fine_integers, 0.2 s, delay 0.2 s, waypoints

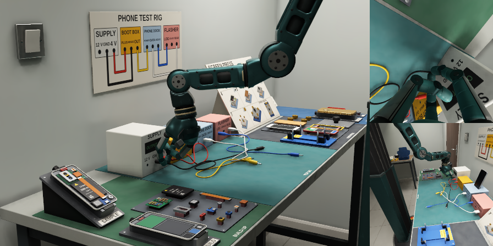R 457 202 39, 47 2 -88, 88 4 48, 15, tips 0 29 105, 7 4 151, -9 5 152. Base. Camera -381 1265 454, 57 -79 -22, -81 -59 -1
45676,20233,3883,19051,19901,5026,1530,0,2919,10526,694,400,15075,-923,533,15231,0,0,0

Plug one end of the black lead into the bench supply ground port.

47079,20435,4001,18913,19795,5238,1254,0,2925,10537,-629,-313,14145,718,-433,14252,-7,0,-4
